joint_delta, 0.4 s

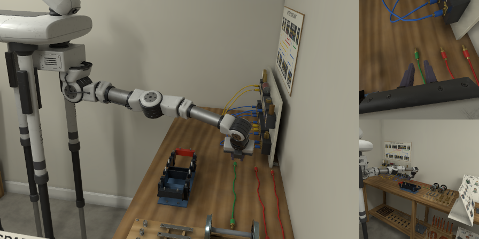R joints 8 91 122 15 93 95 -110, 944 -55 67, 3 59 -81, 100 -4 1, 25. Torso joints 684. Base. Camera 892 -1310 717, -14 92 -37, 98 17 4

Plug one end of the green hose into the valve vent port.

R408503498637506465425500 B500500500
